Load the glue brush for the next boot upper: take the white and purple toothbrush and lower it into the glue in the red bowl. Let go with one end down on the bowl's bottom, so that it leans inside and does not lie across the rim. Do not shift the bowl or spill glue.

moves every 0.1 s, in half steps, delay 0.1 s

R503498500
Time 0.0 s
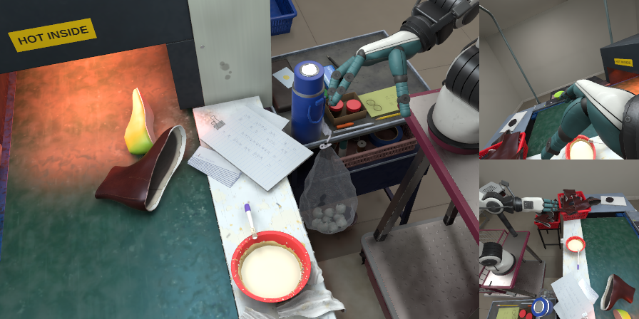C550 R546657406477554419403486518096t515488623i521606624m504606625r487607622e661611497

hold
Ri501500500r500489501
Ri502500500m501500500r500458494
Rm502500500r502436467
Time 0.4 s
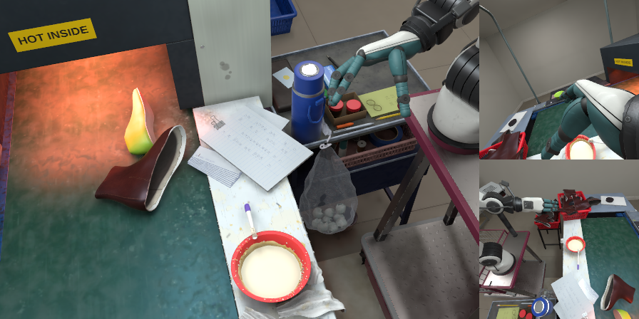C550 R547657406477554419403486518096t515488623i522605624m504606625r487600622e661611497

Rm502500500r503449447
Ri501500500r502477457
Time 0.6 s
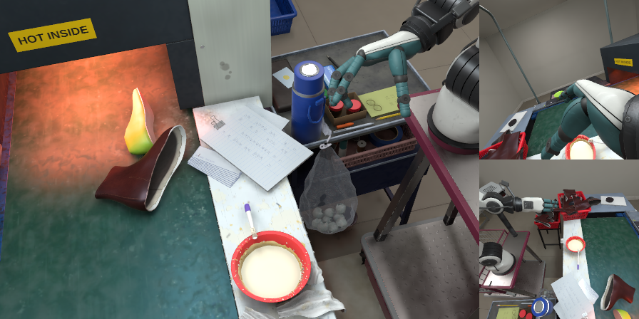C550 R547657406477554419403486518096t515488623i523605624m505606625r488551604e661611497

Rr501496478
Rr500499493
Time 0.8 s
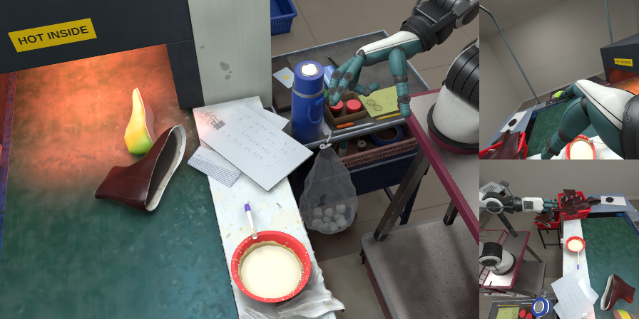C550 R547657406477554419403486519096t515488623i523605624m506606625r490540572e661611497

Rt500501500i500499500m500499500r500500495
R493502502501502506500t500512501i500485501m500488500
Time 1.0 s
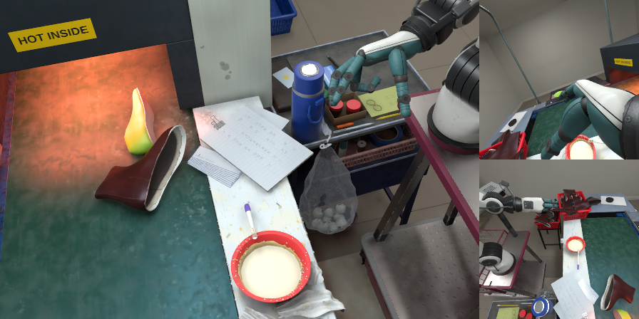C550 R547657406477554419403486519096t515488623i524605624m506606625r490539569e661611497

R478508505503504512500i500485501
R455518508505508522500t500514501i500487500m500488500
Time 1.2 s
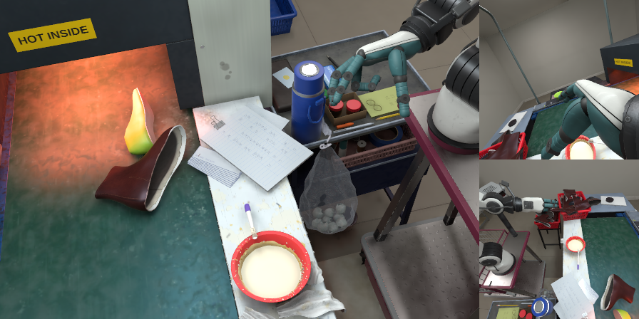C550 R545658407475553419403484519089t515494624i524596626m506600625r490540567e661610494

R437528511510510529500t500512500i500489500m500488500
R425542514518512529500t500513500i500488500m500488500
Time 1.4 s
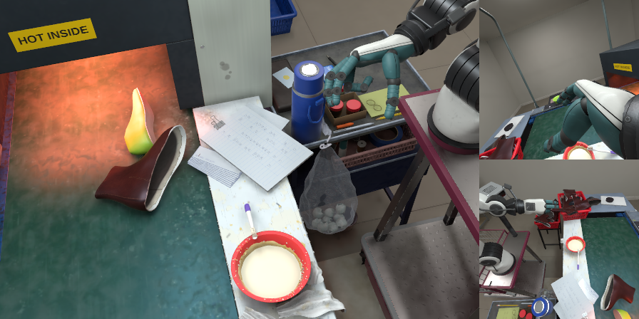C550 R539660408468553421406475522074t515502624i524589625m506593625r490540566e658608486

R421552516521512525500t500513500i500488500m500488500
R421564516523510519500t500512500i500488500m500488500
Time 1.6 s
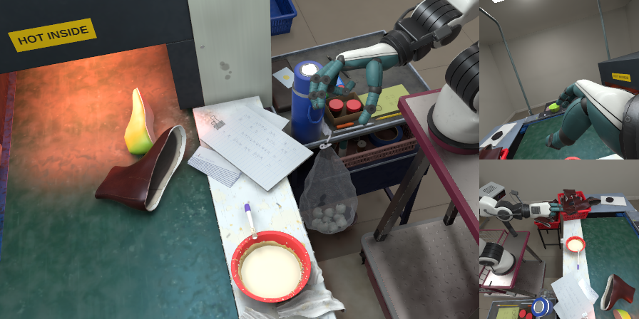C550 R531665410460555427410464523058t515510624i524581625m506585625r490540566e651605476

R426574515527506511500t500510500i500488500m500488500
R434582516527506504500t500509500i500495500m500488500
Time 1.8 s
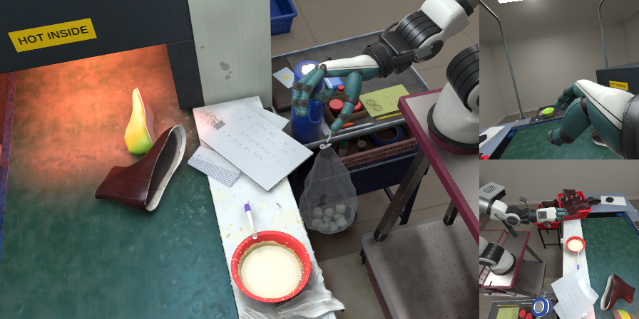C550 R522673412454559433412457522044t515517624i524574625m506577625r490540566e640603471

R443586516524504499500t500508500i500496500m500495500
R448592520518504497500t500503500i500498500m500496500
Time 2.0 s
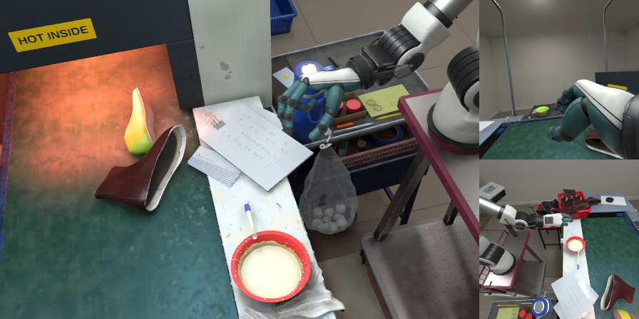C550 R516682414453565440413455520033t515522624i524569625m506570626r490540566e628602470

R453594521514504498500t500499500i500499500m500499500
R456596524510504500500t500506499i500496499m500495499r500500499
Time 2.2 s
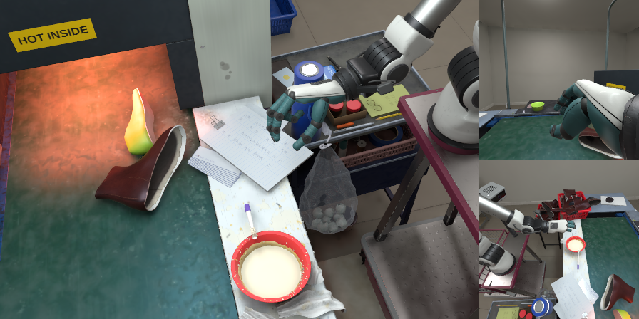C550 R510692416453569445413455518029t515525624i524568625m506569626r490540566e615602470

R460598524t500501500i500499500m500499500
R463600527503502502500t500507499i500496500m500497499r500500499
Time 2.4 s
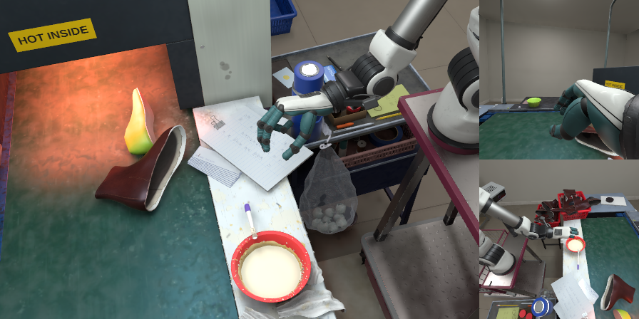C550 R505702419452571448413454517025t515527624i524566625m506566625r490540566e601605470

R468600528502502504500t500499500i500501500m500501500r500500501
R470604528502504504500r500500501
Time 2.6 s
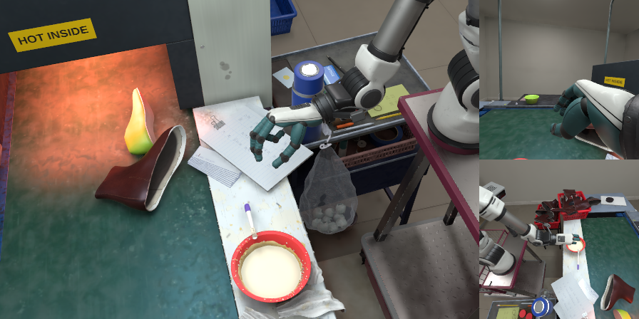C550 R502712422451571448413453517022t515529624i524565625m506566625r490540566e587609470

R473600527502504504500
R476604527503504505500
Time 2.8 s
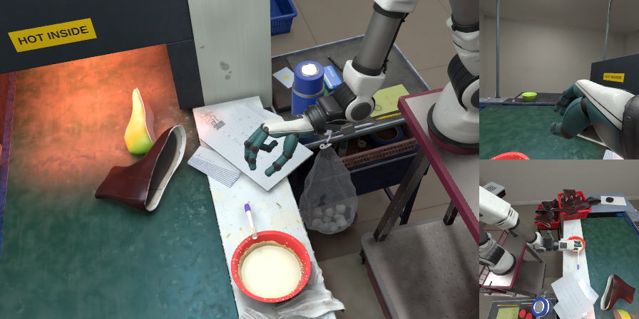C550 R498723425450570450414452518025t515527624i524566625m506567625r490540566e573616470

R479602529503502505500
R483600528505502504500
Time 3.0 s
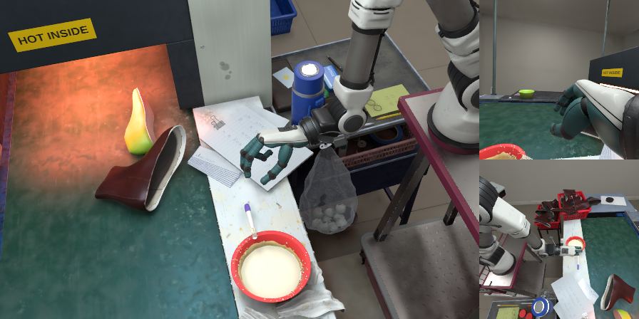C550 R496734428448570451415450518026t515527624i524567625m506567625r490540566e560625470

R486590524508504503500
R491572518
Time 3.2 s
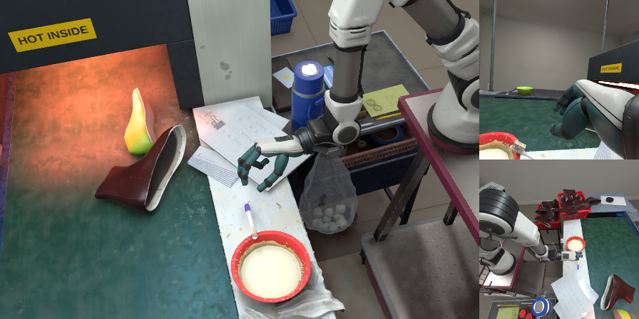C550 R494744431447570453416449518026t515527624i524567625m506567625r490540566e550633470

R494554513504502501500
R498530509504502501500e472532506
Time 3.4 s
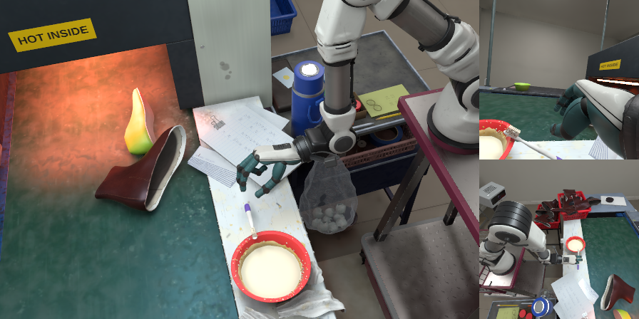C550 R493752433446571455417448518026t515527624i524567625m506567625r490540566e545639470

R500510503e488514506
Re498504503
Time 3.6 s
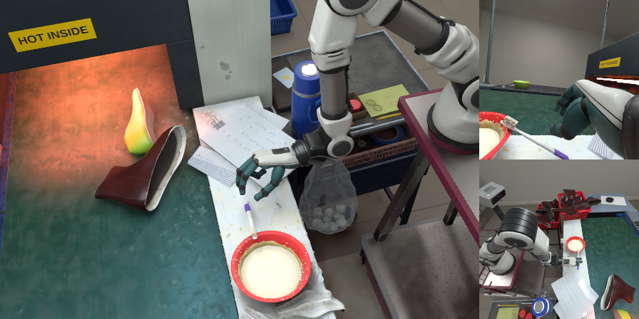C550 R493755433446571456417447518026t515527624i524567625m506567625r490540566e543641471

hold
hold
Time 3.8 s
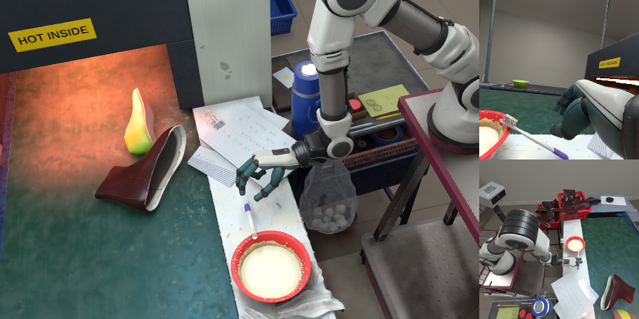C550 R492755434445572456417447518026t515527624i524567625m506567625r490540566e543641471

hold
R503496500
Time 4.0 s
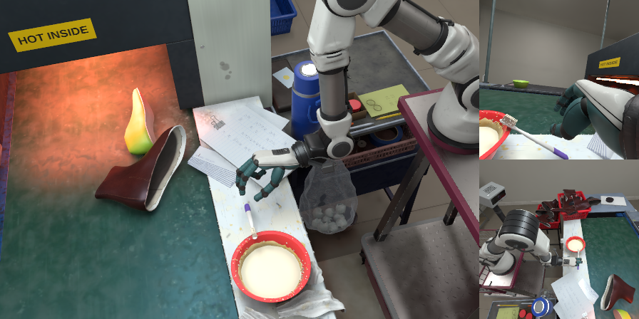C550 R492755434446572456417447518026t515527624i524567625m506567625r490540566e543641471

R503494500
hold
R503496500
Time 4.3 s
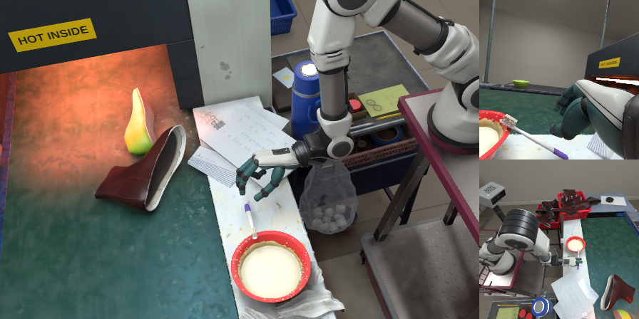C550 R493754434446572456417447518026t515527624i524567625m506567625r490540566e544640471

hold
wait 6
R508514509497496500500
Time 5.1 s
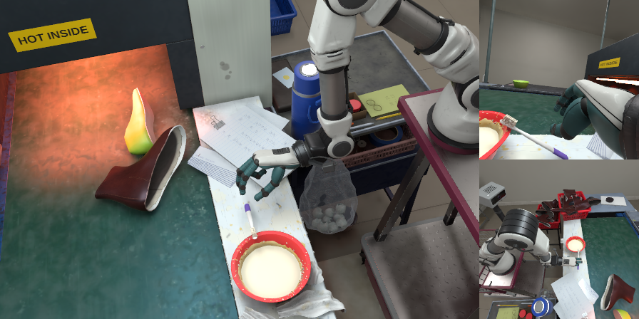C550 R493754434446572456417447518026t515527624i524567625m506567625r490540566e544640471

R513534518497494500500
R511554522498492499500
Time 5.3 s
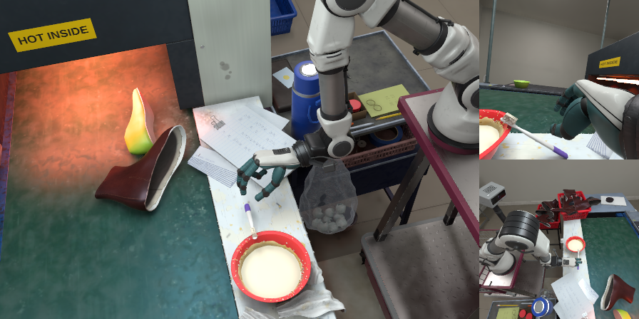C550 R494758436446571454416448517026t515527624i524567625m506567625r490540566e541644473

R506560512498490499500
R499556504497492500500
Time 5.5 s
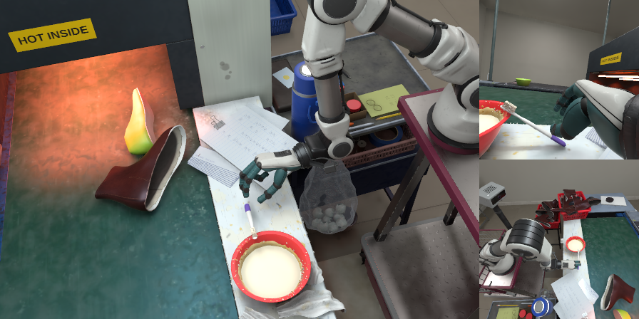C550 R494764437448571452416448514026t515527624i524567625m506567625r490540566e537650475

R492548497
R490532490500498500500
